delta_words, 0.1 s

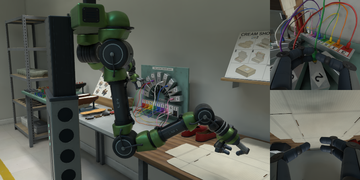R 411 440 980, 42 81 41, -70 0 72, 23, tips 0 -20 130, 12 20 130, -12 20 130. L 63 325 1987, 60 66 -46, -37 73 57, 3, tips 0 10 126, 12 -10 131, -12 -11 131. Base. Camera 564, 0 17 99, 100 1 0

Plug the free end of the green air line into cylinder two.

R right 0 open 1t500500500i500501500m500500500 L right 2 down 2 tipaway 0 close 3t500483489i500515489m500517489 B500500500
